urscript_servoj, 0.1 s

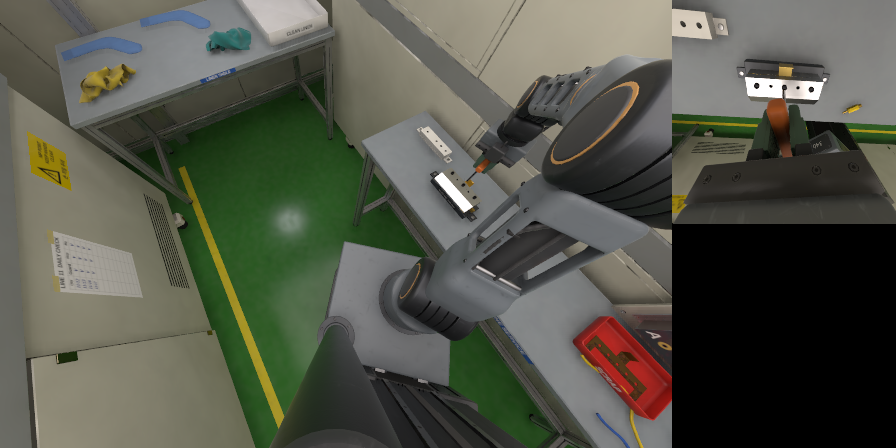R joints 19 13 113 0 54 14, 438 -127 170, -1 0 -100, -53 -85 1, 15. Torso joints 516. Base. Camera -5 179 667, 35 8 -93, 22 -98 0
servoj([0.3236, 0.2272, 1.9721, -0.0064, 0.9481, 0.2438])
rq_move(214)
set_torso([0.516])
set_base([0.000, 0.000, 0.0000])

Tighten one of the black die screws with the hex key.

servoj([0.3234, 0.2277, 1.9705, -0.0052, 0.9496, 0.2461])
rq_move(255)
set_base([0.000, 0.000, 0.0001])
